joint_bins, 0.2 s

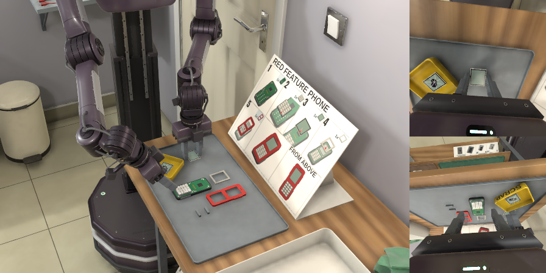R joints 40 -9 21 35 -65 -76 -47, 567 -27 76, -10 57 -82, -98 -18 0, 63. L joints -2 1 -25 91 16 -88 21, 411 85 16, 0 0 -100, -19 98 0, 36. Torso joints 855. Camera 1655 -235 1083, -76 22 -61, 27 96 0

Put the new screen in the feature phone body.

128 128 128 128 128 128 128 145 128 128 128 128 128 128 128 78 128
